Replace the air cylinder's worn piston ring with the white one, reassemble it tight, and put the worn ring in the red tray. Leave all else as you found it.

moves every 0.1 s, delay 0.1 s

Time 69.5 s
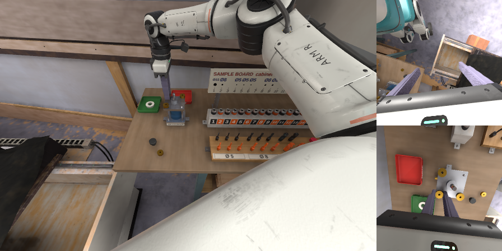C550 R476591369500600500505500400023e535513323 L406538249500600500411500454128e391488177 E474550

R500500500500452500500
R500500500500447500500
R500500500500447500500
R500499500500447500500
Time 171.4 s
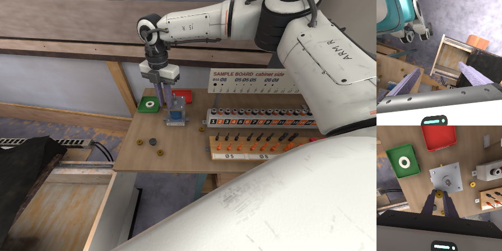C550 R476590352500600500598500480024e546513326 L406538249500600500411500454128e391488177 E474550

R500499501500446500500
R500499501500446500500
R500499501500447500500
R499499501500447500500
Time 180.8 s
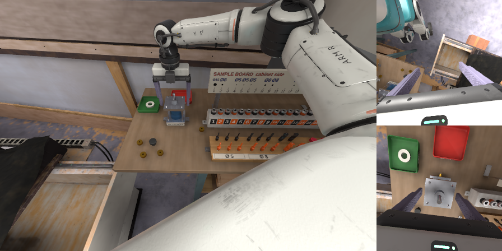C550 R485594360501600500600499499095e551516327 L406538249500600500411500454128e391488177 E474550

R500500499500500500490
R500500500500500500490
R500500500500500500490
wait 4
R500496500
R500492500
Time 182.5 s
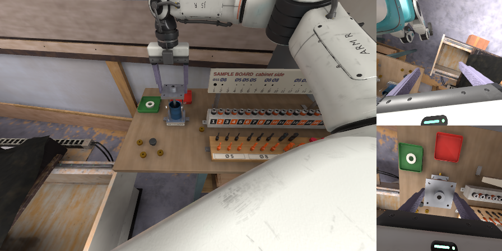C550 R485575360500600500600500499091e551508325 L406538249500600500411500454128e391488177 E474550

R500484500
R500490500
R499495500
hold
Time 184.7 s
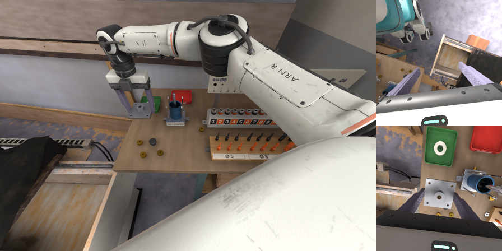C550 R449600348500600500600500499091e517526318 L406538249500600500411500454128e391488177 E474550

R500541500
R500530500
R500518500
R500508500
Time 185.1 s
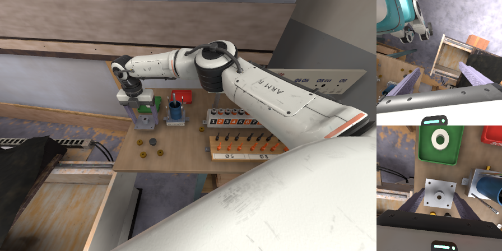C550 R449616348500600500600500499091e516533317 L406538249500600500411500454128e391488177 E474550

hold
hold
hold
hold
R500501500
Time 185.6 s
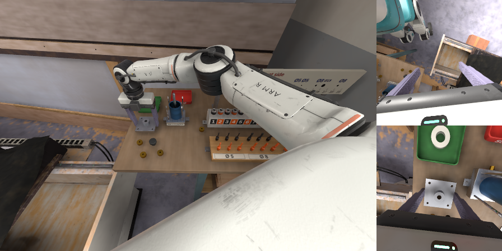C550 R449618348500600500600500499091e516534317 L406538249500600500411500454128e391488177 E474550

R500504500
R500507499
R500506499
R500503500
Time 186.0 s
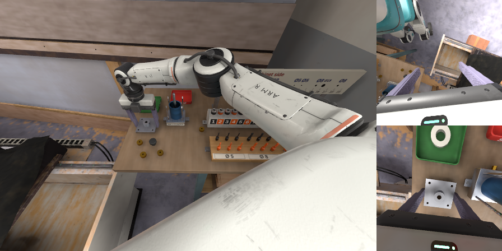C550 R449620348500600500600500499091e516535317 L406538249500600500411500454128e391488177 E474550

hold
hold
R500501500500499500513
hold
R500500500500500500500
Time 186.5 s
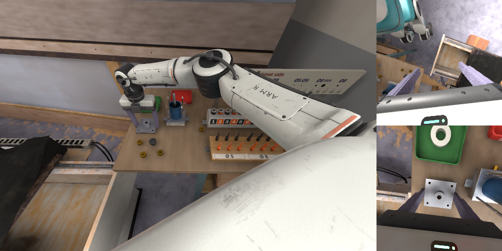C550 R449621348500600500600500500091e515536317 L406538249500600500411500454128e391488177 E474550

hold
hold
hold
hold
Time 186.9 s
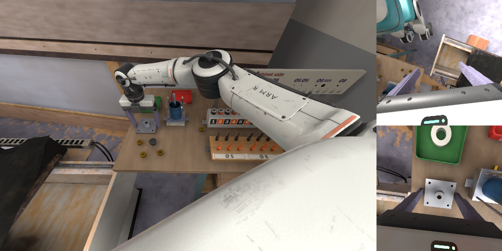C550 R449620348500600500600500500104e515536317 L406538249500600500411500454128e391488177 E474550

hold
R500494500e501492501
R500486500
R500474500
R500465499
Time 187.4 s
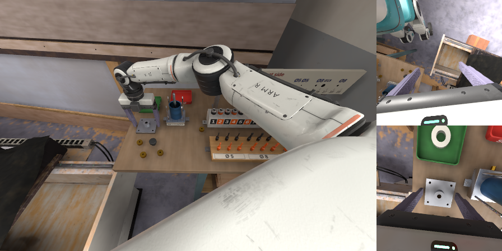C550 R449616348500600500600500500104e516531317 L406538249500600500411500454128e391488177 E474550

R500459500
R500458499
R500458500
R501458500500500500460
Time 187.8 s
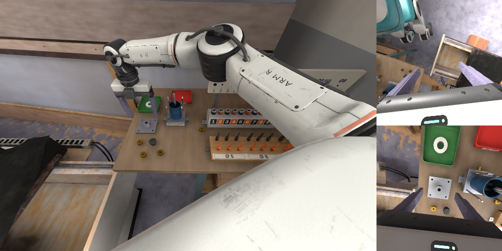C550 R449598348500600500600500500104e518522317 L406538249500600500411500454128e391488177 E474550

R507458502500501500460
R516459505500502500460
R528465509499503500500
R538472513499504500460
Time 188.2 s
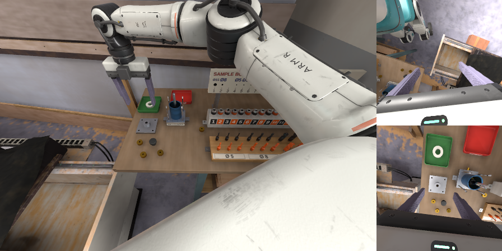C550 R454580350500600501600500498072e525512319 L406538249500600500411500454128e391488177 E474550

R544480515500505499470
R545485515500505499500
R544488514499505500500
R540489513499504500500
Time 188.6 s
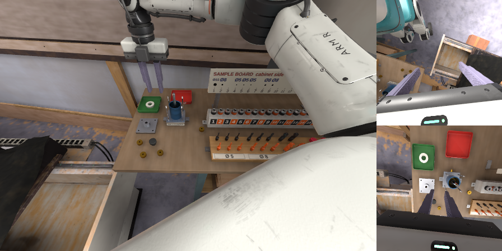C550 R473572356500600500600500490034e543507323 L406538249500600500411500454128e391488177 E474550

R530495510500503499500
R519500506500502499500
R509504503
R502506501e501500500
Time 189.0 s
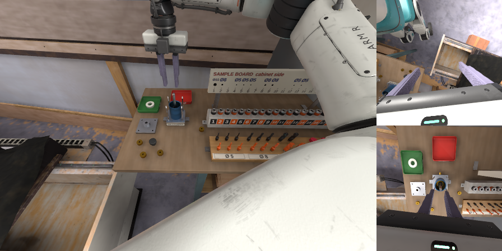C550 R484570360500600500599500486034e551506324 L406538249500600500411500454128e391488177 E474550

Re499498499
hold
R500500500
hold
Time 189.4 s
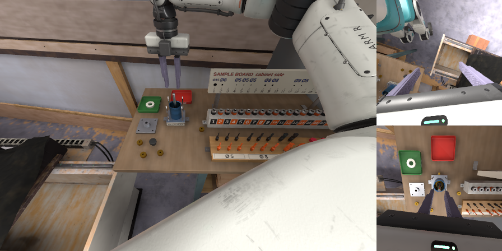C550 R485572360500600500599500486034e550506324 L406538249500600500411500454128e391488177 E474550

hold
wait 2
R500505500
R500511500
R500520500
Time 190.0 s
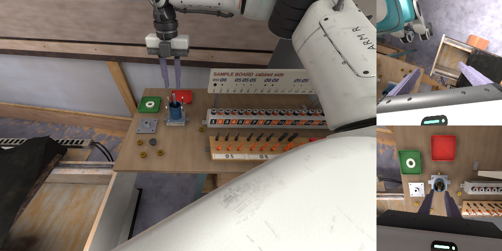C550 R485574360500600500599500486034e550507324 L406538249500600500411500454128e391488177 E474550

R500527500
R500530500
R500529500
R500521500
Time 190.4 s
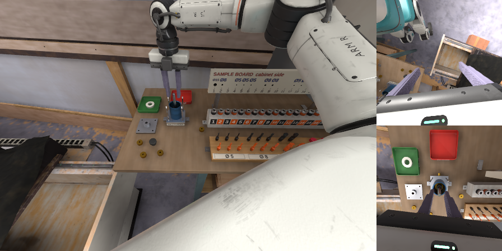C550 R484586360500600500599500486034e551512326 L406538249500600500411500454128e391488177 E474550

R500513500
R500509500
R501507500
R500504500
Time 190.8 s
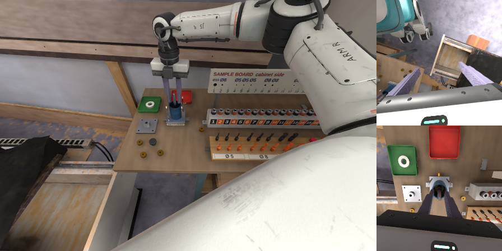C550 R485591360500600500599500486034e551514327 L406538249500600500411500454128e391488177 E474550

hold
hold
R500499500500500500466
hold
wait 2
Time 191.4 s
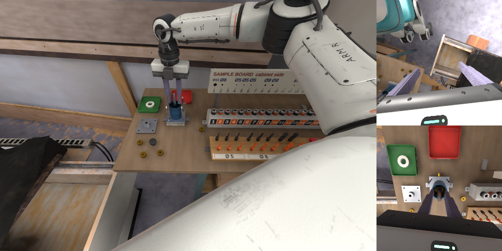C550 R485591360500600500599500486033e551514327 L406538249500600500411500454128e391488177 E474550

hold
hold
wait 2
R500492500
R500484500
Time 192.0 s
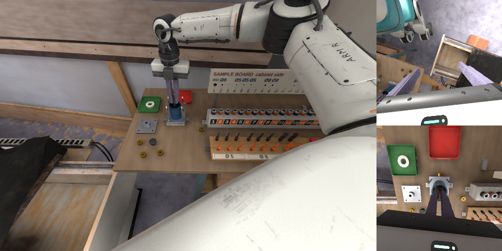C550 R485591360500600500599500486011e551514326 L406538249500600500411500454128e391488177 E474550

R500476500
R500473500
R500470500
R500469500
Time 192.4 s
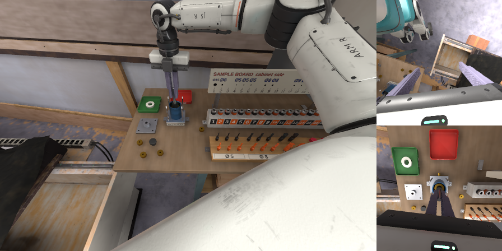C550 R485581360500600500599500486011e551509325 L406538249500600500411500454128e391488177 E474550

R500469500
R500469500
R499469500
R499471500
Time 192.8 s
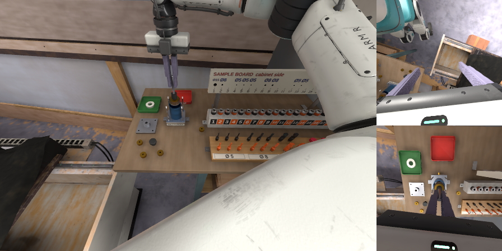C550 R485567360500600500599500486011e549504323 L406538249500600500411500454128e391488177 E474550

R500478500
R501487499
R500494500
hold
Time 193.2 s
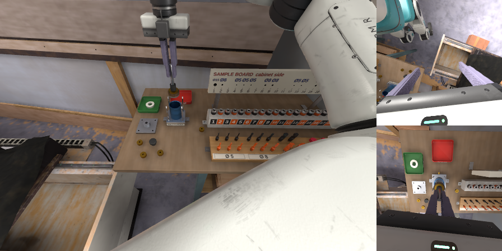C550 R485559360500600500599500486011e548502322 L406538249500600500411500454128e391488177 E474550

hold
hold
R500501493500503500500
R500502485500507500500
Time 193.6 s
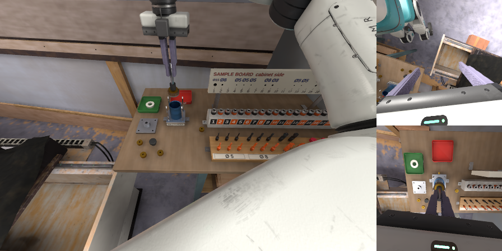C550 R484559360500600500599500486011e549502322 L406538249500600500411500454128e391488177 E474550

R500504475500512500500e515491496
R500506465500516500500
R500506460500518500500
R500507459499519500500
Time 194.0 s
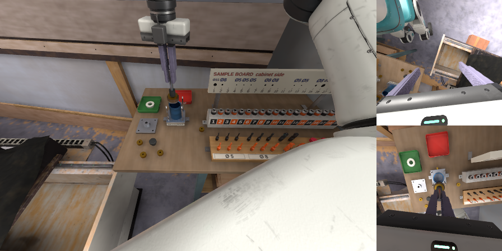C550 R484562347500600501594500467011e556498320 L406538249500600500411500454128e391488177 E474550

R499507460499519500500
R499507463499517500500
R500512472499513500500
R500520482500508500500
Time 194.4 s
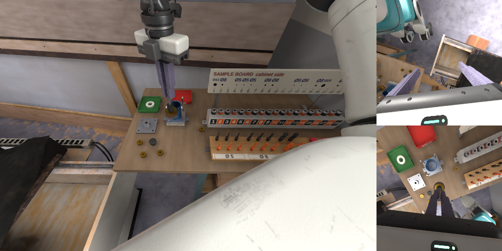C550 R484565331500600500582500443011e559495319 L406538249500600500411500454128e391488177 E474550

R500534492500504500500
R500545498
R500549500
R500546500e494516507
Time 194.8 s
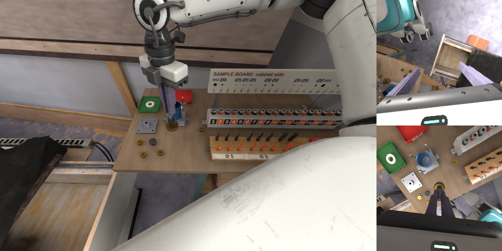C550 R484582328500600500579500439011e558502322 L406538249500600500411500454128e391488177 E474550

R500534500e494511505
R500520500
R500509500
R500502500
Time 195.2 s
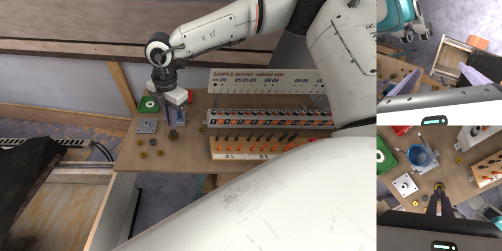C550 R485595328500600500579500439011e556506324 L406538249500600500411500454128e391488177 E474550

hold
hold
hold
R500501500
R499502500
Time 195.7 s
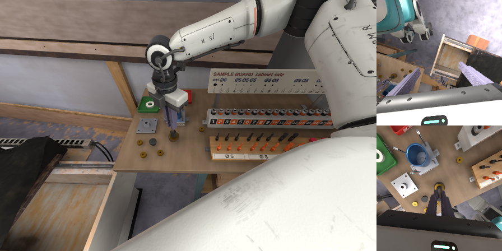C550 R484596328500600500579500439011e556506324 L406538249500600500411500454128e391488177 E474550

R500504500
R500505500
R500505500
R500505500
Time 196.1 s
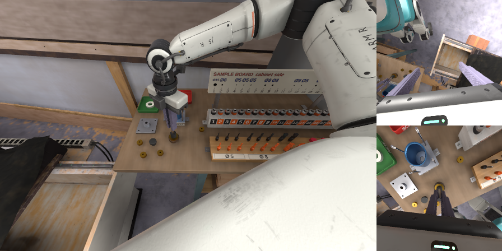C550 R484598328500600500579500439011e556507324 L406538249500600500411500454128e391488177 E474550

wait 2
R500501500500500500540
R500501500500500500540
R500501500500500500540
R500501500500500500540
R500501500500500500540
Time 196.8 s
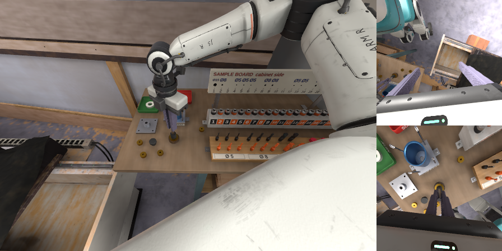C550 R484599328500600500579500439019e555507325 L406538249500600500411500454128e391488177 E474550

R500501500500500500522
hold
hold
hold
hold
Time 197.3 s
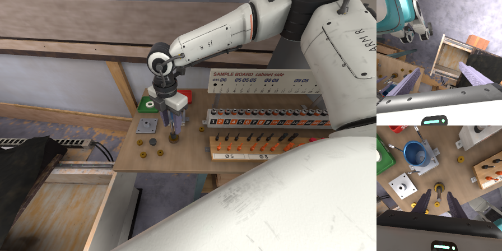C550 R484599328500600500579500439052e555507325 L406538249500600500411500454128e391488177 E474550

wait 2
R500503500
R500508500
R500516500
R500522500
R500525500
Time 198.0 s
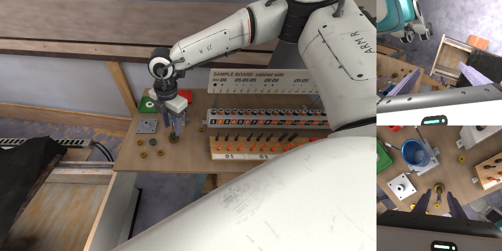C550 R484604328500600500579500439052e554510326 L406538249500600500411500454128e391488177 E474550

R500524500
R500517500
R500511500
R500508500
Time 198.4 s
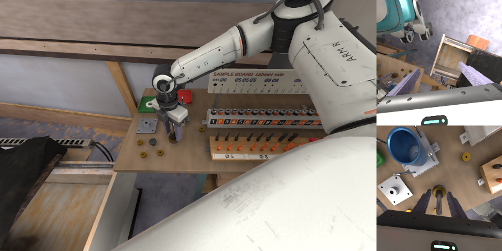C550 R484613328500600500579500439052e552514327 L406538249500600500411500454128e391488177 E474550

R500506500
R500503500
hold
hold
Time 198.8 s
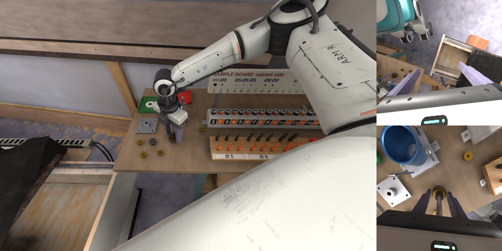C550 R484615328500600500579500439052e552515327 L406538249500600500411500454128e391488177 E474550

R500500499500500500460
R500500500500500500460
R500500500500500500460
hold
R500500500500500500460
R500500500500500500490
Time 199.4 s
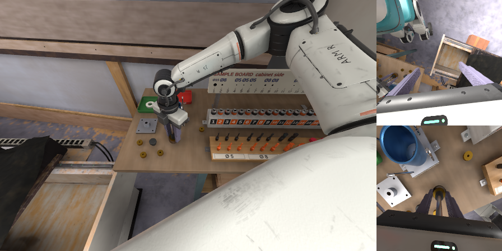C550 R484615328500600500579500439039e552515327 L406538249500600500411500454128e391488177 E474550

R500500500500500500490
R500500500500500500490
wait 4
R500495500
R500489500
R500480500
R500473500
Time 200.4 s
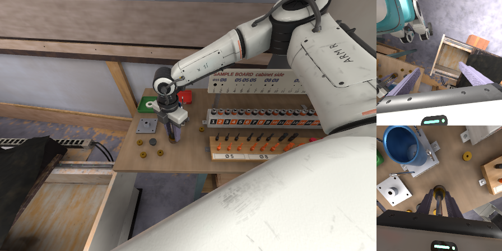C550 R484612328500600500579500439039e553513326 L406538249500600500411500454128e391488177 E474550

R500468500
R500468500e505483494
R500468500e504484494
R500468500e504485494
